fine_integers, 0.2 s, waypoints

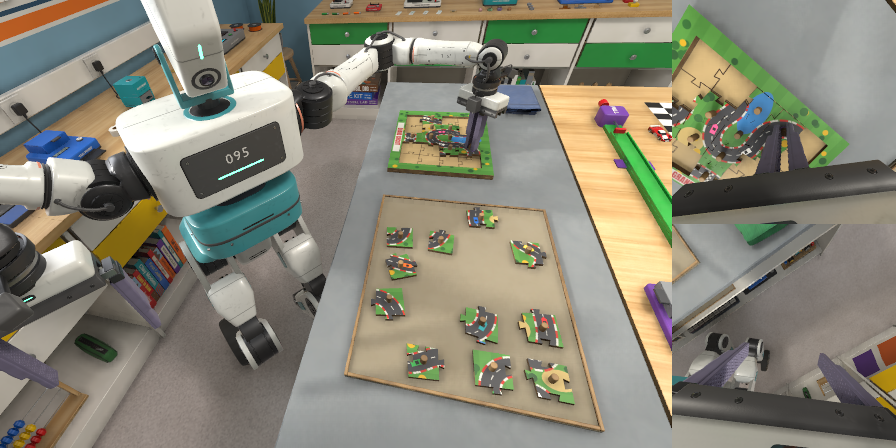R 341 -319 195, 0 0 -100, 0 -100 0, 128. L 223 676 36, 1 0 -100, 100 -1 1, 10. Base. Camera 726 -144 628, -60 36 -71, 58 81 -8
34129,-31866,19495,-31415,-6,1,12800,22255,67573,3648,22312,22058,78,1043,0,0,0

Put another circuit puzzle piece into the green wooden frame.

34129,-31868,19494,-31415,-6,0,12800,22259,67579,3042,22311,22054,86,44,-15,-4,-1
